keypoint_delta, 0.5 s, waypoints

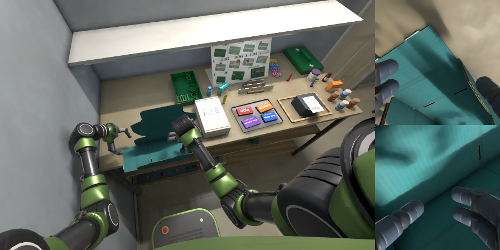R -64 818 408, -48 85 21, -87 -49 -2, 28, tips 0 -23 145, 12 22 146, -12 23 147. L -329 830 393, 29 96 -4, 40 -8 91, 80, tips 0 49 146, 12 -48 147, -12 -48 147. Base. Head -13 58. Camera 1706, 0 85 52, 100 0 0

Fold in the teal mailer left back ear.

R490566496492495504501497506t500500500i500501500m500500500 L500500500502500504498501495t500500500i500500500m500500500
